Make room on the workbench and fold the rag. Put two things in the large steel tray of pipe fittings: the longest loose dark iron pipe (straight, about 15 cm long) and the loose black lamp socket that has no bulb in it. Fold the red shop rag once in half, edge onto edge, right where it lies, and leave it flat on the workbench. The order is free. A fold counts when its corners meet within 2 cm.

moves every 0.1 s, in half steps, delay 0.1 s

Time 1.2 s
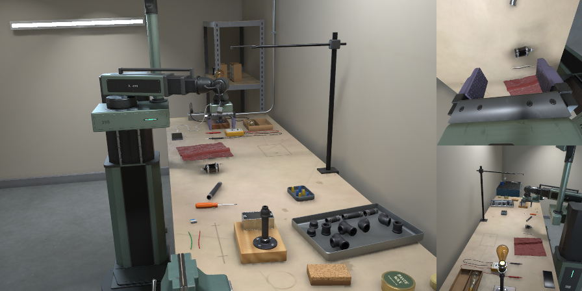C517 R501618689500600500401500487094e477569696

hold
B500500502
B502500507
B504500513
B506500520
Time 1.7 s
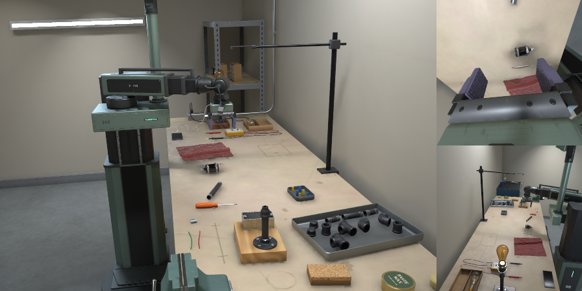C517 R502618690500600500401500486094e478569696

B508500527
B510500534
B511499540
B513499545
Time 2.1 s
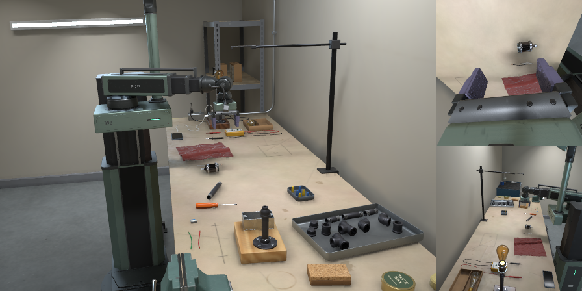C517 R507618699500600500403500475094e482569703

B516499551
B518497556
B520496560
B522495565
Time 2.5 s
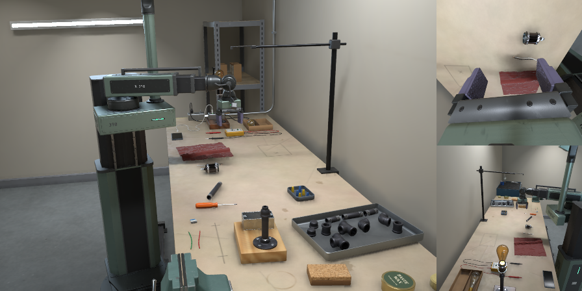C517 R511618711500600500408500461094e486569710

B523493569
B524492572
B525490575
B526487578
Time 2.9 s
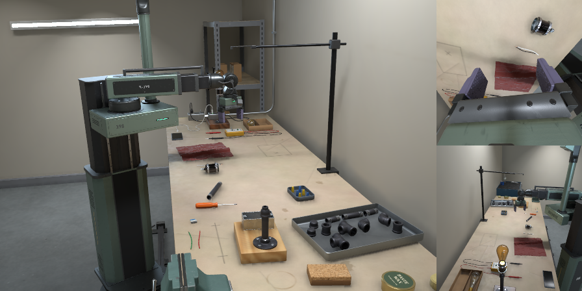C517 R512618730500600500420500440094e488569724

B527486580
B527484582
B525481583
B524479582
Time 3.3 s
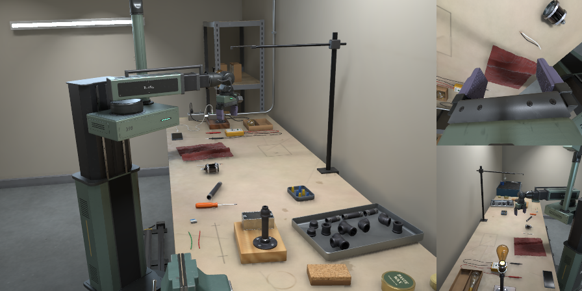C517 R506618748500600500438500422094e483569736

B523479582
B522478581
B519476580
B517476578
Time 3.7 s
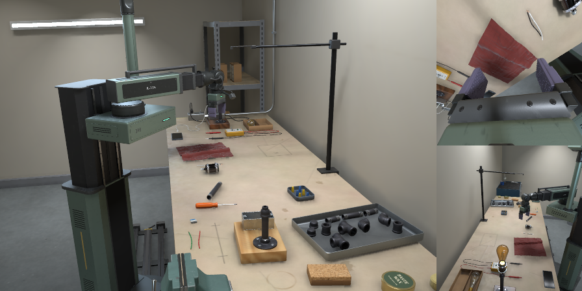C517 R494618761500600500456500410094e476569743

B515477576
B512477573
B511477569
B509479565
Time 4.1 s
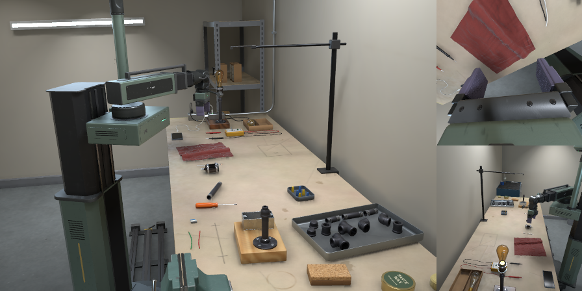C517 R475618771500600500479500402094e462569750

B507481561
B505483556
B503484551
B503486545
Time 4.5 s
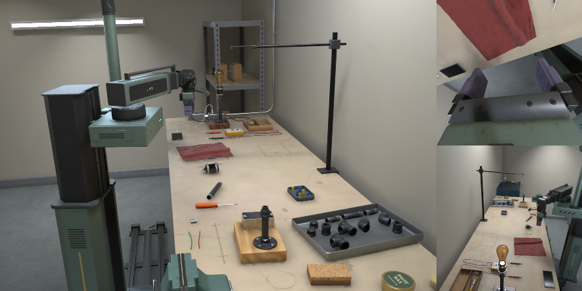C517 R457618776500600500497500400094e448569753

B502488539
B501490533
B501492527
B500494521
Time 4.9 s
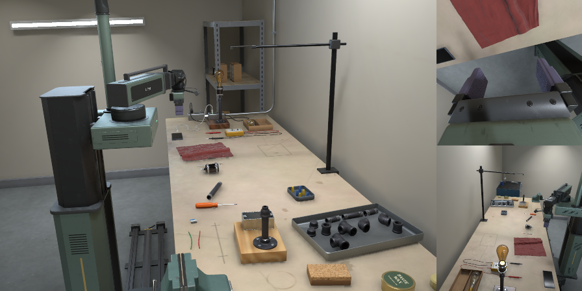C517 R443618778500600500509500400094e436569754

B500496514
B500498507
hold
hold
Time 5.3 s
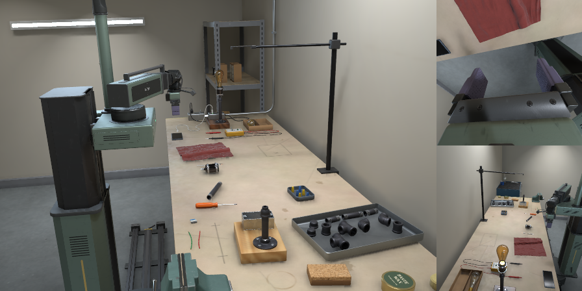C517 R440618778500600500512500401094e433569754

hold
R500506500
R500516500e500516500
R500528500e500528500
R500538500e500536500
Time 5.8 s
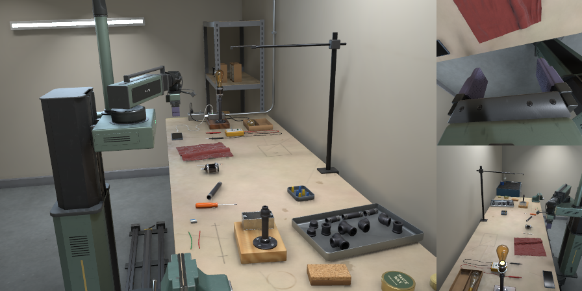C517 R440620778500600500512500401094e433570754

R500548500e500542500
R500556500e500544500
R500556500e500544500
R500558500e500542500
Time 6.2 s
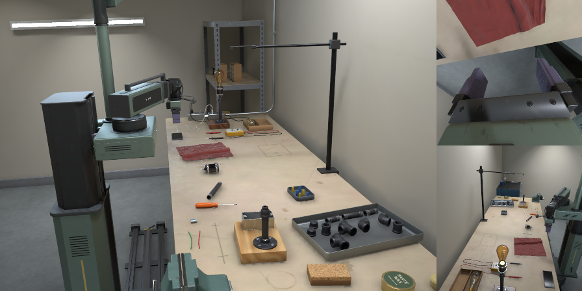C517 R440631778500600500512500401094e433582754

R500556500e500542500
R500554500e500542500
R500558500e500542500
R500556500e500542500
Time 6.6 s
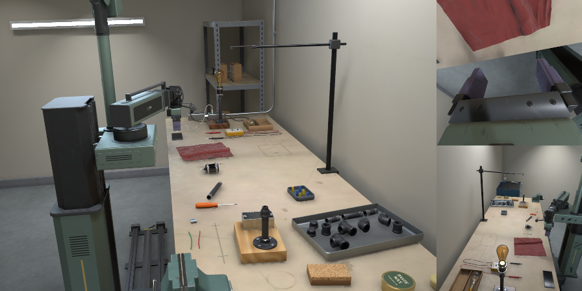C517 R440640778500600500512500401094e433590754

R500558500e500542500
R500556500e500542500
R500556500e500542500
R500558500e500542500
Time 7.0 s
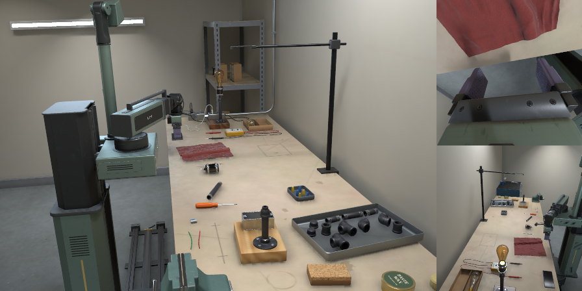C517 R440650778500600500512500401094e433600754

R500556500e500542500
R500556500e500542500
R500552500e500542500
R500546500e500542500
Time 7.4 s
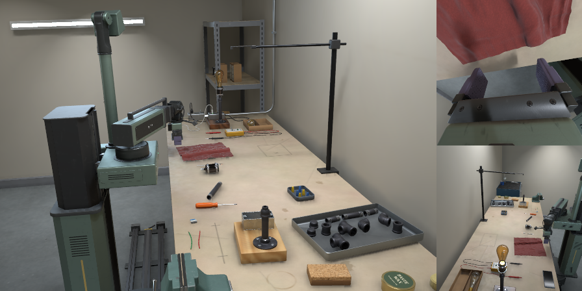C517 R440660778500600500512500401094e433610754

R500532500e500532500
R500514500e500514500
hold
hold
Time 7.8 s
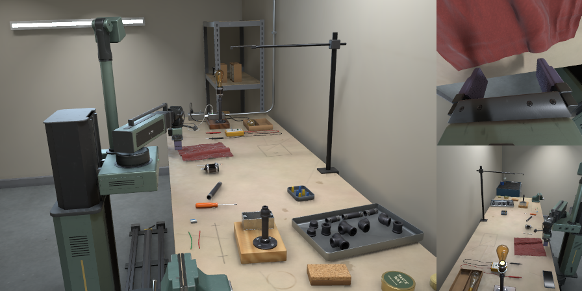C517 R440665778500600500512500401094e433616754

R528500497500498500460
R559500491500496500460
R583500487500496500460
R595500485500496500500
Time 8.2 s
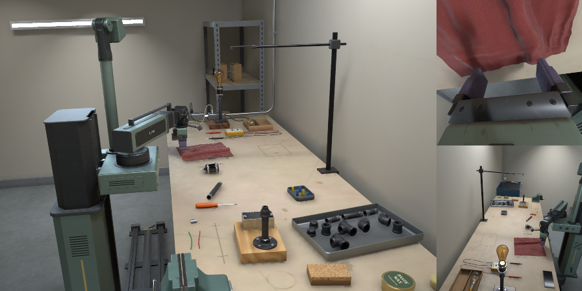C517 R449665777500600500514500401094e438616753

R605500485500494498500
R607500485500494498460
R607500483500496498460
R607500483500496498473
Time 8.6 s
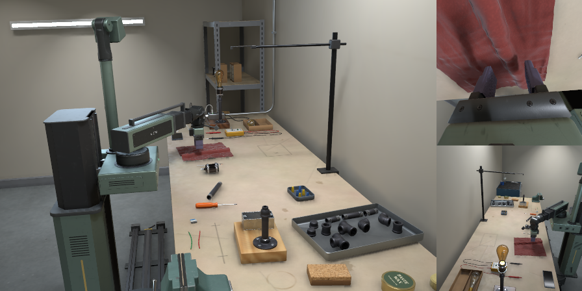C517 R472665773499600500518500402054e457616752

R607500485500494498500
R607500485500494498500
R603500484500494500500
R597500485
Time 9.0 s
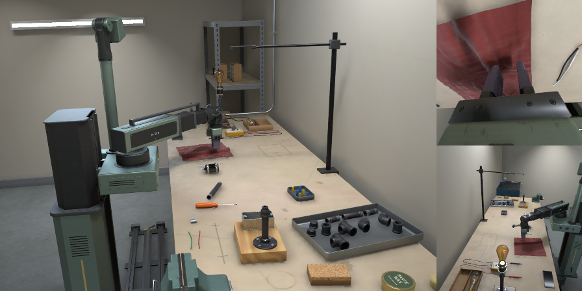C517 R498665770499600500523501403028e482616750

R581500488500496498500
R561500491
R532500496
R510500498
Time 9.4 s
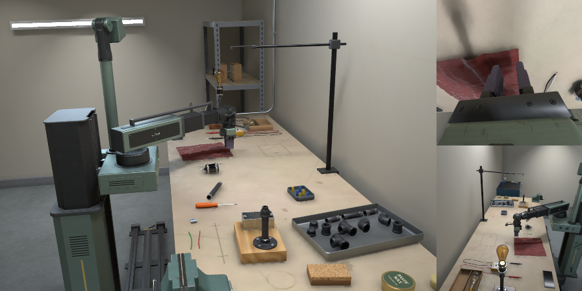C517 R511665768500600500524501403028e493616750

hold
R500500500
hold
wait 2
R498500502
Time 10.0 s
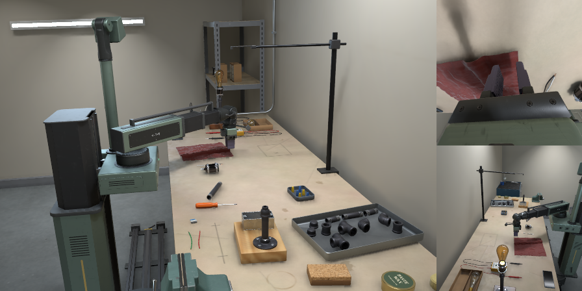C517 R512665768500600500524500403028e494616750

hold
hold
hold
R501500496
R503500491500502500500
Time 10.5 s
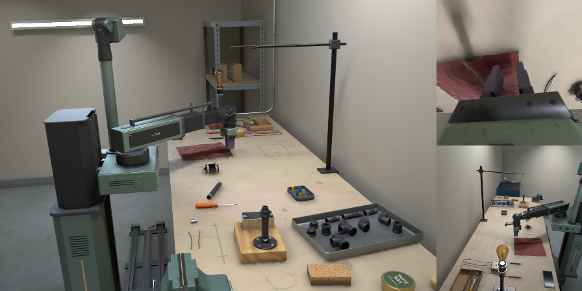C517 R511665768500600500524500403028e494616750

hold
hold
hold
R500504500
R500518500e500518502
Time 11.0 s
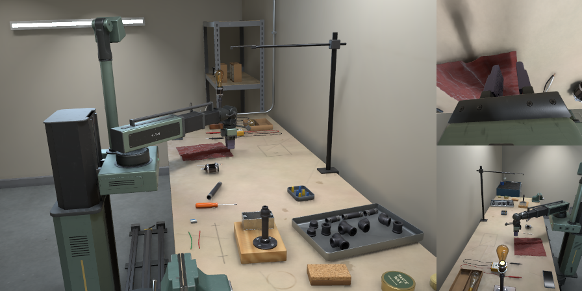C517 R512665767500600500523500403028e494617749

R500536500e500534502
R500546500e500544502
R500546500e500544502
R500538500e500538502
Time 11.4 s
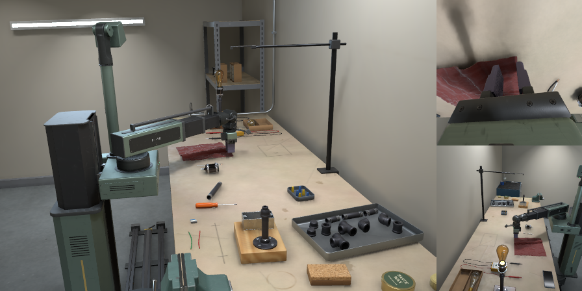C517 R512672767500600500523500403028e494623749

R500522500e500522502
hold
hold
hold
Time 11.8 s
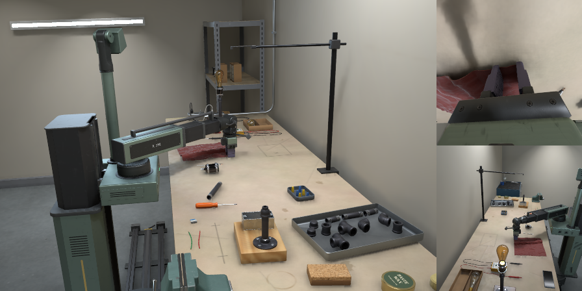C517 R512677767500600500523500403028e494628749

hold
R500502500
R500504500
R500504500
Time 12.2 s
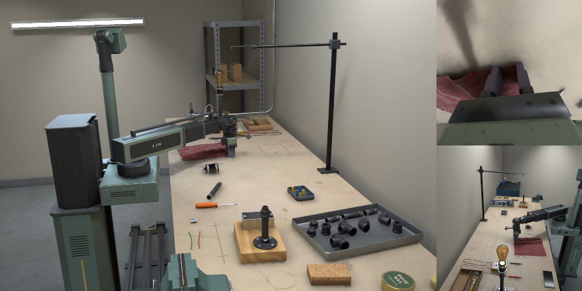C517 R512677767500600500523500403028e494628749

hold
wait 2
R500508500
hold
R503504504
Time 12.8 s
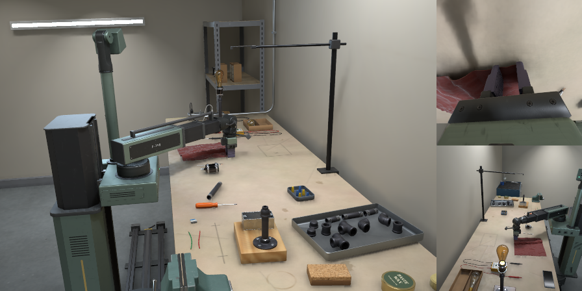C517 R512677767500600500523500403028e494629750

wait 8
R502502502
hold
R500504502
hold
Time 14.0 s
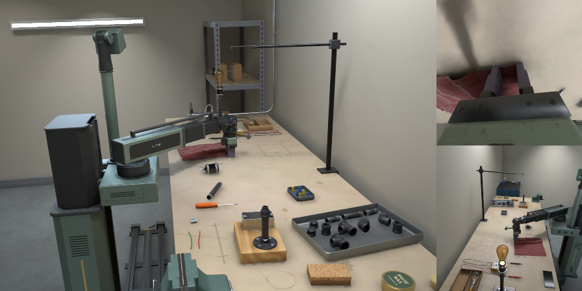C517 R512677767500600500523500403028e494629750

hold
R503504504
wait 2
R502504502500500500490
R502504502500500500490
R503504504500500500490
hold
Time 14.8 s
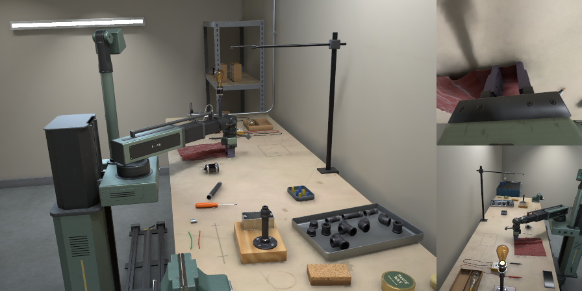C517 R512677767500600500523500403028e494629750

hold
R503504504500500500490
R503504504500500500490
R503504504500500500494
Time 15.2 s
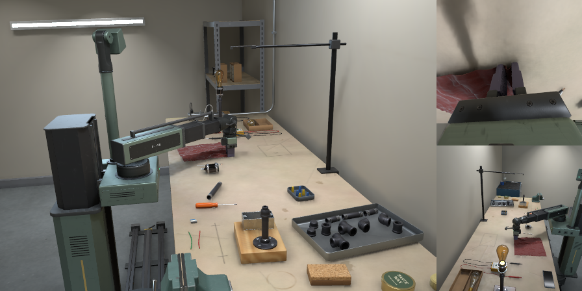C517 R512677767500600500524500403013e494629750

R503504504500500500494
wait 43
R503500504
R503496504
R503492504
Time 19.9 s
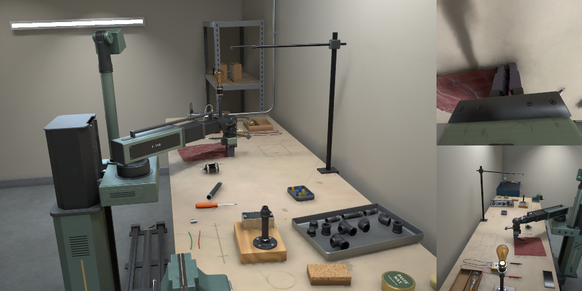C517 R512677767500600500524500403006e494629750

R502492500500500500495
hold
R500498500
hold
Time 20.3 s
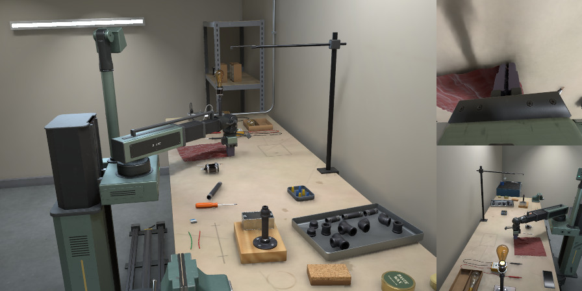C517 R512676767500600500524500403004e494627750

hold
hold
hold
R500500500493500493500
R500498500485500486500
